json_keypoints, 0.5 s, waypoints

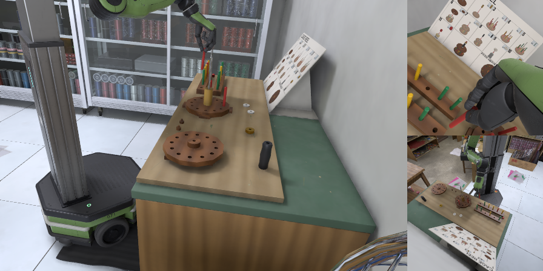R 421 -315 947, 0 2 -100, 82 -57 -1, 0, tips 16 39 124, 24 53 125, 6 54 125, -10 42 56. Base. Camera -275 -1229 1169, 55 69 -48, 80 -59 7
{"arm": {"points": [420.7, -317.7, 1067.1, 412.8, -309.5, 947.2, 429.3, -320.8, 947.0], "thumb": [15.6, 39.2, 124.0], "index": [24.2, 53.2, 125.4], "middle": [5.5, 53.8, 125.4], "ring": [-9.9, 42.2, 55.7]}, "base": [0.0, 0.0, 0.000]}

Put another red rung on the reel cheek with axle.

{"arm": {"points": [310.0, -400.2, 1015.2, 304.8, -396.8, 895.0, 321.7, -407.5, 895.6], "thumb": [15.6, 46.3, 121.8], "index": [23.1, 49.4, 124.1], "middle": [5.4, 49.4, 123.1], "ring": [-9.9, 42.3, 55.6]}}
